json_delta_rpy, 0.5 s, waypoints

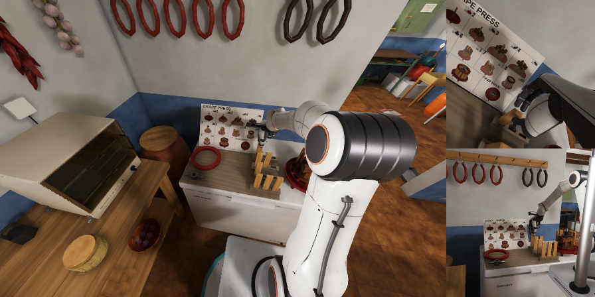R 704 79 1015, 0 0 -100, 100 0 0, 25, tips 22 43 176, 34 90 178, 9 89 178, -14 58 93, -30 56 85. Base. Head 12 46. Camera 21 173 1636, 68 14 -72, 20 -98 0

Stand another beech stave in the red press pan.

{"arm": {"position": {"x": -0.8, "y": 0.5, "z": -16.2}, "rotation": {"roll": 0.1, "pitch": -0.7, "yaw": 0.0}, "grip": 0.00, "thumb": {"thumb_x": 1.0, "thumb_y": 16.6, "thumb_z": -2.7}, "index": {"index_x": -0.8, "index_y": -12.7, "index_z": -1.6}, "middle": {"middle_x": -1.0, "middle_y": -9.9, "middle_z": -1.9}, "ring": {"ring_x": 0.0, "ring_y": 0.1, "ring_z": -0.1}, "little": {"little_x": 0.0, "little_y": 0.0, "little_z": -2.0}}, "base": {"forward": -0.1, "left": 0.0, "turn_left": 0.0}, "head": {"pan": -0.1, "tilt": 0.0}}
